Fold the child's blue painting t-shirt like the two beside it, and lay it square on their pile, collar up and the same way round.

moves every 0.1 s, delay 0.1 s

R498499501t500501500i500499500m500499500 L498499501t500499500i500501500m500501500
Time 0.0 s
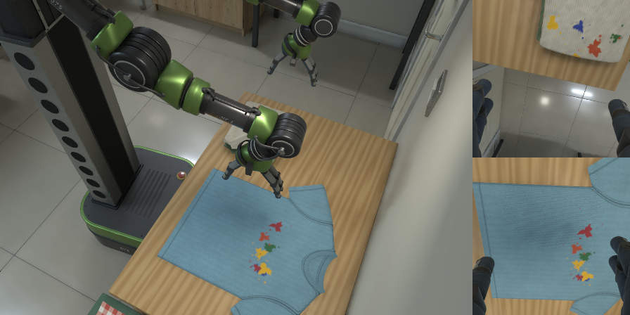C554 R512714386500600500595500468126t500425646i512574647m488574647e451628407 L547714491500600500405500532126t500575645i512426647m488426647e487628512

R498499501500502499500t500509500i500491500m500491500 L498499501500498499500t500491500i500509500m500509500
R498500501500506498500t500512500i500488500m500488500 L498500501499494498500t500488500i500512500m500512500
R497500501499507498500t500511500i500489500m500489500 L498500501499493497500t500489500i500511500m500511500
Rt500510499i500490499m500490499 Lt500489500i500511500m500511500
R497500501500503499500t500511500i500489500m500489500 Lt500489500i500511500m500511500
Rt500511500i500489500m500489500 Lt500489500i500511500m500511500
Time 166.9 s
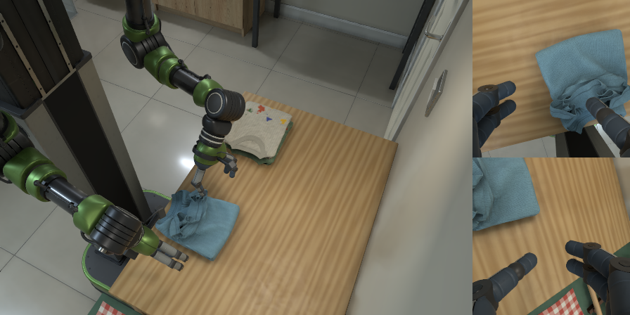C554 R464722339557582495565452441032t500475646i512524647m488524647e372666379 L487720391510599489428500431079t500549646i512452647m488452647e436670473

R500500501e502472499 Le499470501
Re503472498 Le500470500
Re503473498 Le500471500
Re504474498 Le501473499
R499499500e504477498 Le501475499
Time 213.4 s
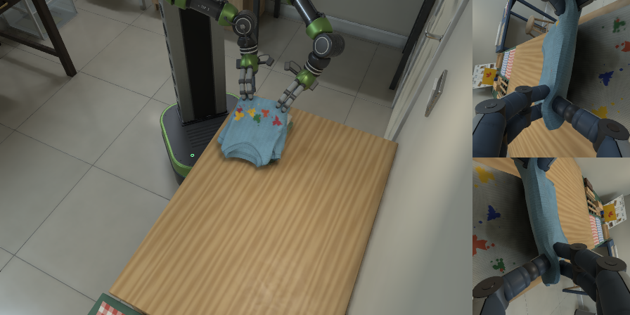C554 R511726479496548412469416456000t500493641i512510645m488511645e432650542 L538726467437547439512584552000t500507642i512490645m488490645e535648560

R504512513 L504511513
R504512513501500499500 L504512513501500499500
R504512513501500499500 L504512513
R504512513 L504512513501500499500
R504512513501500499500 L504512512
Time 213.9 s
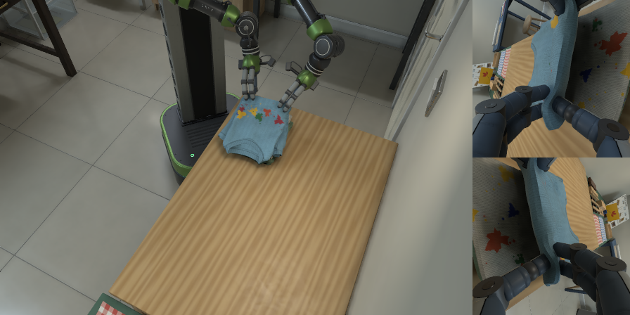C554 R513731483496548413469416455000t500493641i512510645m488511645e435650542 L540731472437548439513584553000t500507642i512490645m488490645e535648562

R504512512 L504512512
R503512511501500500500 L504512511501500499500
R503511510502500499500 L504511510
R503510509 L503510509501500499500
R502510508 L502509508
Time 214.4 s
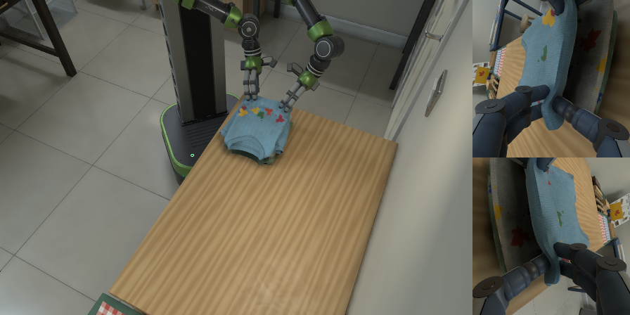C554 R515735487497549413469417454000t500493641i512510645m488511645e439649542 L542735475437549440514583554000t500507642i512490645m488490645e536648562

R502509507 L502508507501500499500
R501508506501500500500 L501508506
R501507505 L501507505502500500500
R501506504 L501506504
L501504503501500500500
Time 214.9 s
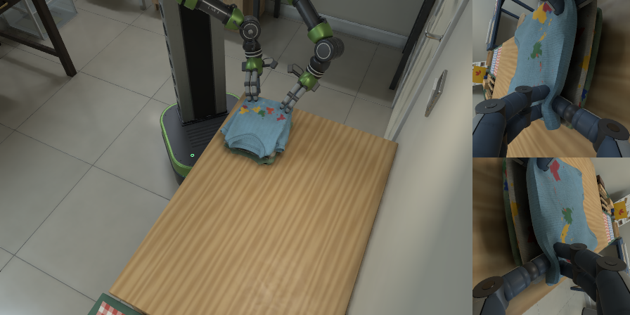C554 R516739490497551414468418453001t500493641i512510645m488511645e442648542 L543739478438551440514582555000t500507642i512490645m488490645e537647561

L500502502
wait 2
Rt500517491i500483492m500482492
Rt500512495i500487495m500487495
Rt500507498i500492497m500491497
Rt500508497i500490496m500490496
Rt500511495i500488495m500488495
hold
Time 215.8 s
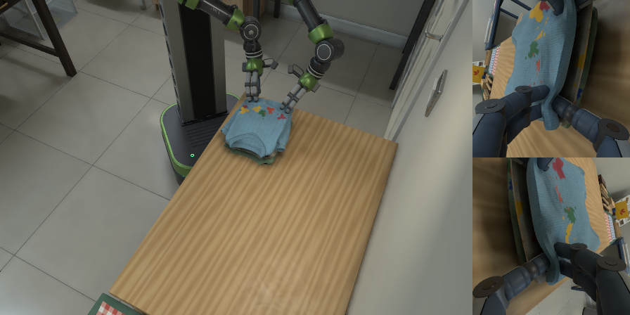C554 R517741491497551414468418452002t500492642i512510646m488512646e443648542 L544741479437551441514582556000t500507642i512490645m488490645e537647561

Rt500508497i500490496m500490496
Ri500491496 Lt500477486m500521490
R499500501t500504499i500494498m500493498 L499500500t500484492i500514494m500515494
R499501500t500495502i500502500m500500499 L499501500t500499500i500502499m500502499
Rt500491503i500506501m500504501 Lt500509503i500494502m500495501
R498501499t500489503i500507500m500505500 L499500499t500512503i500492502m500492501
Rt500486503i500507500m500506500 L498500498t500514503i500491501m500492501
R497501498t500485503m500505500 L498500498t500515503m500494500
R497501498t500482503i500504500m500505500 L498500498t500517503i500495500m500496500
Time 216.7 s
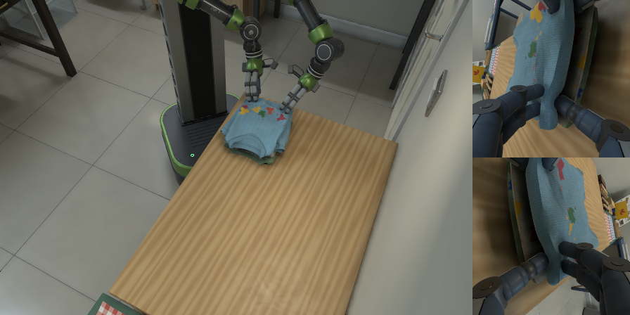C554 R517740491497551414468418452012t500488644i512518647m488517646e443648542 L544741479438551441514582556013t500513644i512483647m488482647e538647560

Rt500481503i500503500 Lt500518503m500497500
R499501501t500481502 L499501501t500517502i500498500
R500502504t500481502 L500502505t500516502
R502503508t500482502 L502503509t500515502
R503504512t500483503 L504504513t500514502
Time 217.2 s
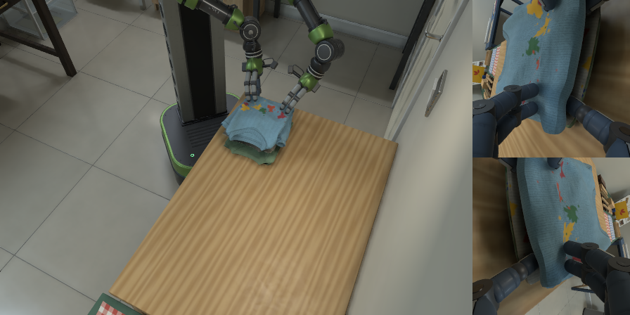C554 R517740491497551414468418452026t500479644i512522647m488522647e443648542 L544740478438551441514582556028t500522644i512478647m488478647e538647560

R505505515t500483503 L506504516
R505505517t500490503i500499500m500499500 L507501517t500498500
R508501518t500508499i500496499m500496499 L508499519t500491500
R508498520t500521495i500490497m500490497 L508497520t500489499
R508495520t500529490i500483494m500483494 L507495520
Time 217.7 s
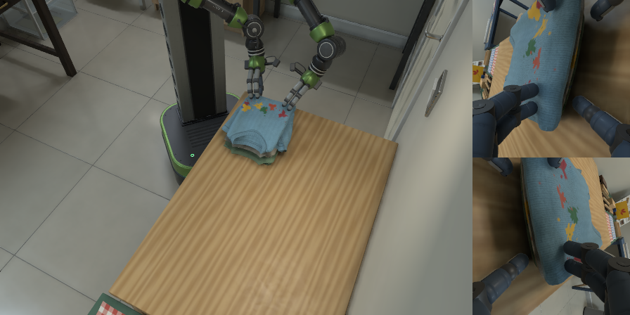C554 R519742496497551414468418452037t500468646i512521646m488521646e446647543 L547742484437551441514582556036t500531646i512478647m488478647e537648564

R507493518t500500501i500501501m500501501 L506494518
Rt500492504i500509503m500509503
Rt500488505 L502497506
R500499502
Ri500503500
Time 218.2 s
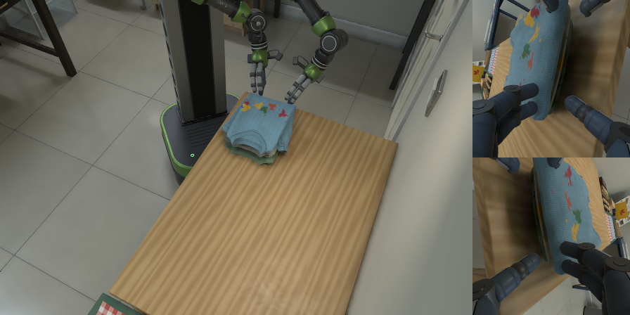C554 R522740502497551414468418452022t500479645i512518646m488518646e448647545 L549740490438551441514582556029t500524645i512478647m488478647e535649568

Rm500501500
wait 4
R498500500
hold
hold
L499499500
hold
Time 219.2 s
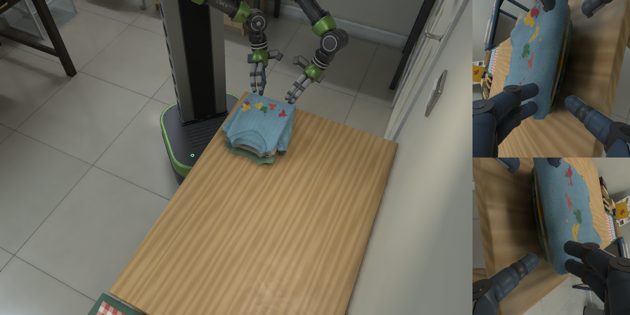C554 R522740502497551414468418452029t500477646i512523647m488522647e448647545 L549740490437551441514582556029t500524645i512478647m488478647e535649568

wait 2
R499499501
R499498501e493509500 Le497508504
Re488516500 L498498500e494514507
Re484523500 Le491521510
Re483526501 Le491524511
Re483529501 Le491527511
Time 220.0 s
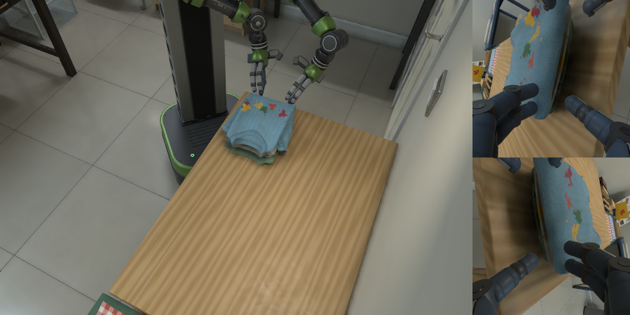C554 R522740502497551414468418452029t500477646i512523647m488522647e445650545 L549740489438551441514582556029t500524645i512478647m488478647e534652570

Re484530501 L499499501e491528511
Re485530501 Le492529510
Re487529500 Le493527509
R499500500e489526500 Le494525507
Re491522500 L499500501e495521506
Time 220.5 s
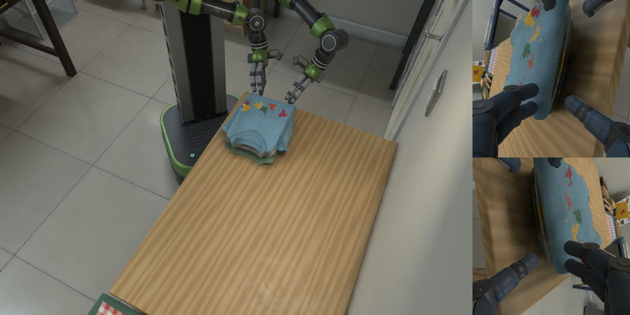C554 R522740502497551414468418452029t500477646i512523647m488522647e439662545 L549740490438551441514582556029t500524645i512478647m488478647e530663574

Re494517500 Le497517504
hold
hold
hold
hold
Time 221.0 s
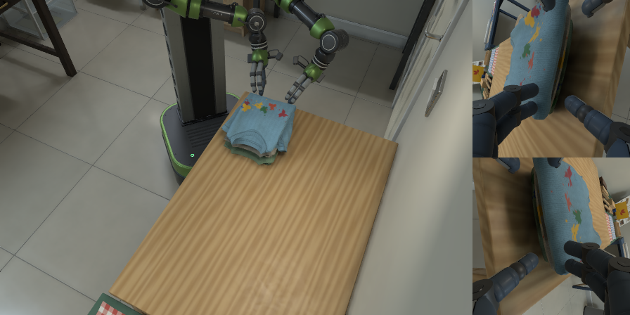C554 R522740502497551414468418452029t500477646i512523647m488522647e436668545 L549740490438551441514582556029t500524645i512478647m488478647e529669576

R494497502501500499500t500497500i500503500m500503500 L503497499500500499500t500503500i500497500m500497500
R490494504t500494500i500505500m500506500 L508494497500500498500t500505500i500494500m500494500
R484491505t500495500i500505500 L513490494500501497500i500495500m500495500
R482490505502501499500 L515488492500501497500
R479489505502501499500 L516487490500501496500
R479489505502501498500 L516488489500501496500
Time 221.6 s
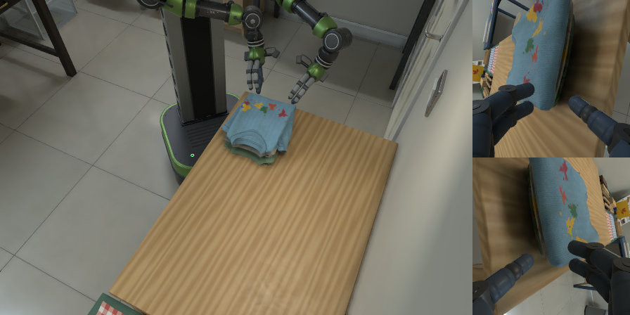C554 R518738503497552415468419451039t500471646i512527647m488528647e431669546 L552738488438553441516581556039t500529645i512473647m488473647e530669574

R478490505502501498500 L516490488500502496500
R477491505503501498500t500496500i500504500m500504500 L514491486500502495500t500504500i500496500m500496500
R476493501503501498500t500495500i500505500m500505500 L511494483500501495500t500505500i500495500m500495500
R475495496504501498500 L508496478500501494500
R472497486505501498500 L505497471501501493500
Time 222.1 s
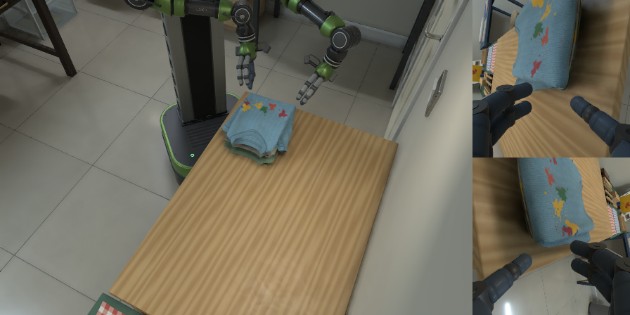C554 R510734505497556417465422449045t500468646i512530647m488531647e421670546 L559734483440556443522580555045t500532645i512470647m488470647e534668570

R469498477505500497500 L501498464501501492500
R468499469505500497500 L498498458501500492500t500501500
R468499463505500497500 L495498455501500492500
R471499461505500497500 L492498456500500492500
R475499462505500497500 L490498458500501493500
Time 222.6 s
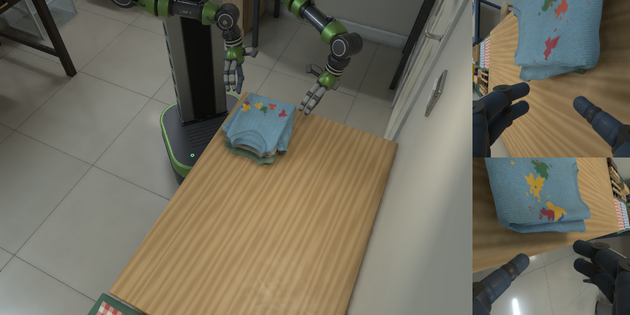C554 R499734496499562421462427443049t500466646i512533647m488533647e410669548 L560734469445562444530577556049t500534645i512468647m488468647e538666561

R479499463505500498500 L488500461500501494500
R481500465504500498500 L487501464501501494500
R483501465504500498500 L486502466501501495500
R484502466503500498500 L485503468500501495500
R485502467503500498500 L484504469500501496500
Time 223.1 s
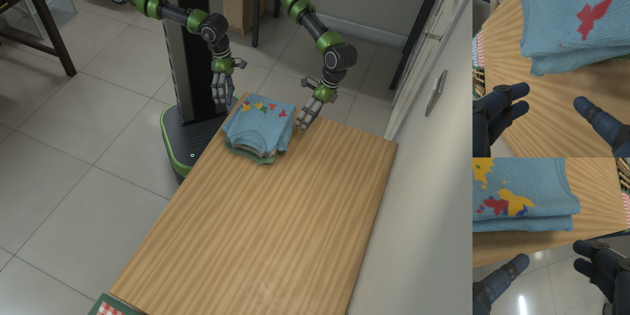C554 R490734481501567426460432438049t500466646i512533647m488533647e408669552 L556734454450567445537574557049t500534645i512468647m488468647e539662549

R486503469503500498500 L484505471500501496500
R487503470503500499500 L484506473500501496500
R488503472503500499500 L484506475500501496500
R489503473503501499500 L484506478500501496500
R490503475 L484506480
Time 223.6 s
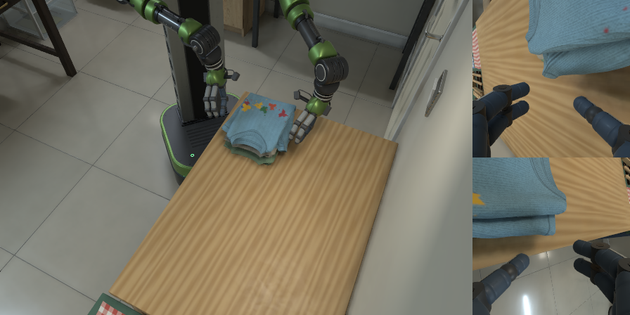C554 R485735469503570429459436435049t500466646i512533647m488533647e411669552 L550737442453570446542572556050t500534645i512468647m488468647e539657539

R491503478502500499500 L485505483500501497500
R493503481502500499500 L487504485500500497500
R495502487 L490503491
hold
hold
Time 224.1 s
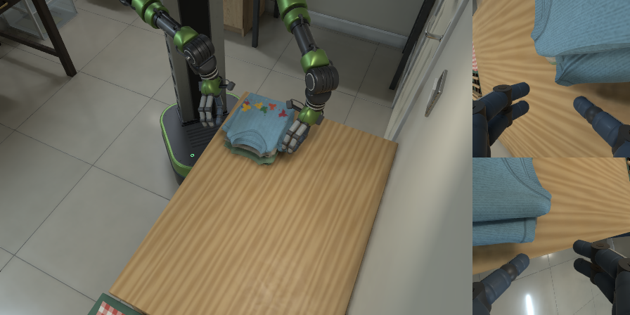C554 R482737460504572431458439433049t500466646i512533647m488533647e415670550 L544739435455572447545570556050t500534645i512468647m488468647e538652531

hold
hold
hold
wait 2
R501499501
hold
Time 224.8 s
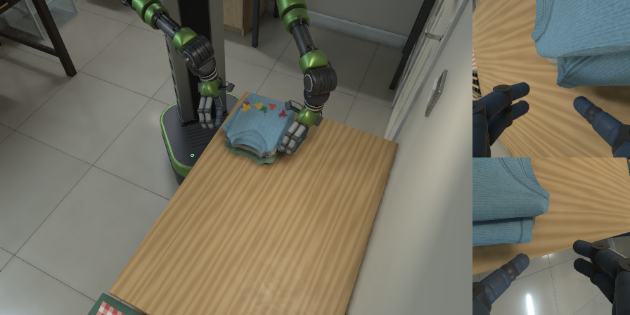C554 R482737459503572431458439433049t500466646i512533647m488533647e415670549 L544739435456572446545569556050t500534645i512468647m488468647e538652531

hold
hold
R501499500 L498499501
R502500499 L497498502
R503500499 L495498503
R504500498 L495498504
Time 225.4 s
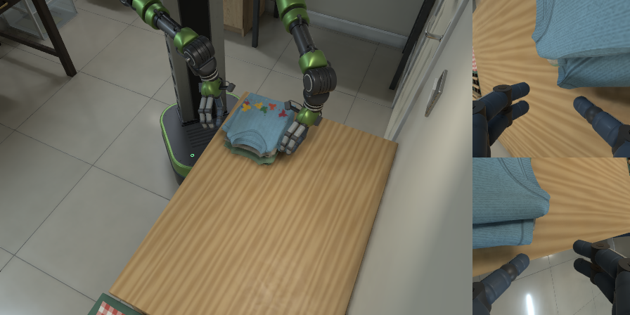C554 R482737459503572431458439433049t500466646i512533647m488533647e416670549 L543739435456572446545569556050t500534645i512468647m488468647e538652531

R505499498 L494498504
R506499498 L493498504
R507500498 L493498504
R507500498 L492498504
R507500498 L492498505
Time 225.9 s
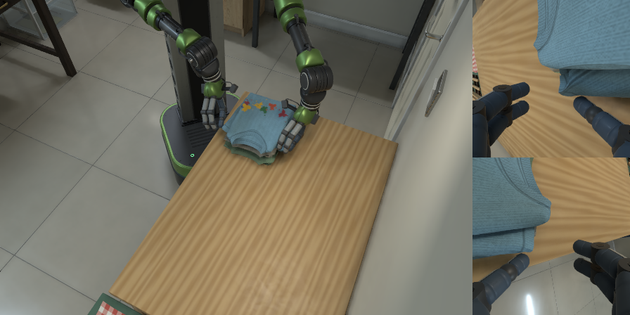C554 R485737458503572431458439433049t500466646i512533647m488533647e417670547 L541739436456572446545569556050t500534645i512468647m488468647e536654533

R507500498 L492498505
R507500498 L492498505
R507500498 L491498504
R507500497 L491498504
R507500497 L491499505
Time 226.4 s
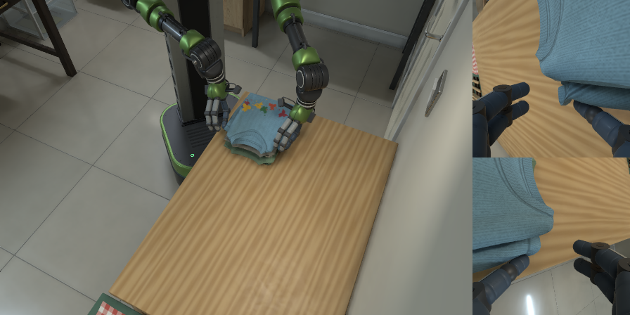C554 R488737457503572431458439433049t500466646i512533647m488533647e419670545 L538738437456572446545569556050t500534645i512468647m488468647e535656536

R507500497 L492499505
R507500498 L493499505
R507500498t500499500 L493499504
R507499498 L492500505
R508499497t500497500 L491501505t500498500
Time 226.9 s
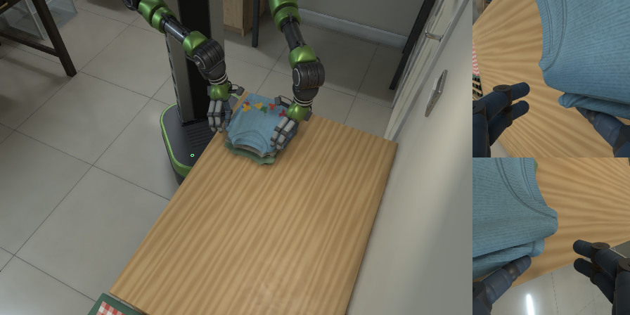C554 R489738456503573432458439433047t500469645i512533647m488533647e421670544 L536738438456572446546569555052t500536646i512468647m488468647e533657538

R508498496t500495501 L490501506t500497500
Rt500494501 Lt500495500
Rt500492502
Rt500491502 Lt500493500
Rt500490502
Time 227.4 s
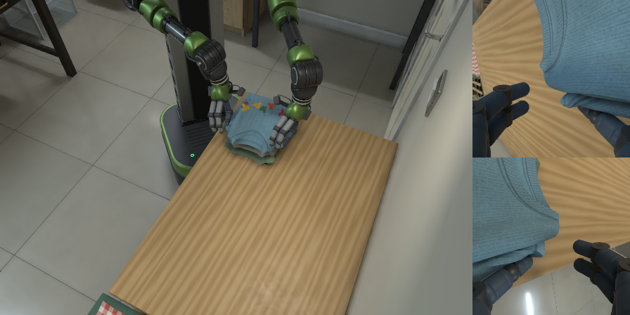C554 R490738456502574432459439432045t500470645i512533647m488533647e422670543 L536737439457572446547569555054t500538646i512468647m488468647e533658540

Lt500492499
Rt500489502 Lt500492499
Rt500488502 Lt500492499
Lt500492499
Rt500487501
Rt500487501
Rt500487501 Lt500495500
Rt500487501 Lt500496500
Rt500487501
Rt500486501 Lt500497500
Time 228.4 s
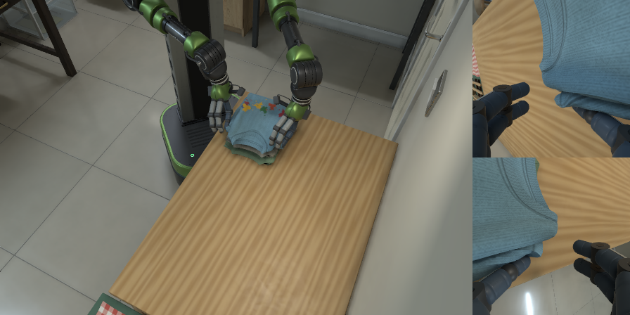C554 R490738456502574432459439432048t500467645i512533647m488533647e422670543 L535737439457572446547569555047t500532645i512468647m488468647e532658540

R505499498 L495503503
R502499500 L498503501t500498501
R499500501 L501504500
R497501502t500487501 L503504499t500500501
R495504503 L504506499
R493506504 L506507498t500503500
